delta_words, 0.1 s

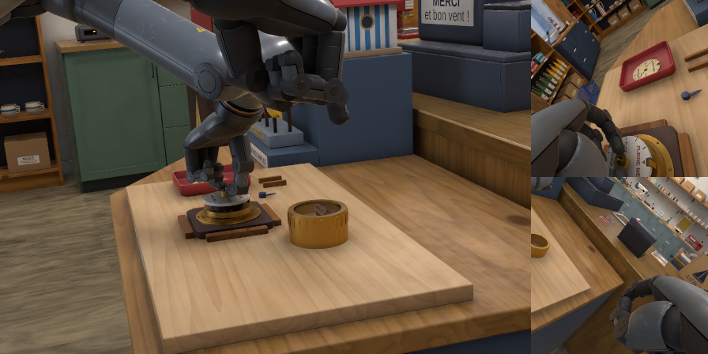R 8 110 523, 7 100 5, 81 -8 59, 0, tips 35 77 95, 30 110 120, 6 40 65, -13 38 60. L -79 291 992, -1 100 -1, 70 0 -72, 5, tips 17 -31 108, 25 -61 109, 6 -44 75, -13 -40 66. Camera 1195, -2 26 96, 100 7 0

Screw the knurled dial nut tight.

R right 0t500500500i500500500m500500500r500499501 L away 2 cw 23 close 5t500497498i499509497m500500498r500500498
